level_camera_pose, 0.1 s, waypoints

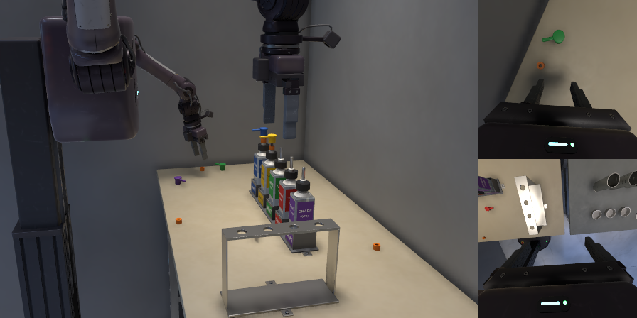R 71 184 810, 0 100 0, 22 0 -98, 110. L -152 546 1831, 19 97 13, 58 0 -81, 53. Base. Camera 634, 0 29 96, 100 -1 0
R518546452500600500522500402110 L462636708519597513558500419053 B500500500

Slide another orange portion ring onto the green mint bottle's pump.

L461639713519597515564500423053
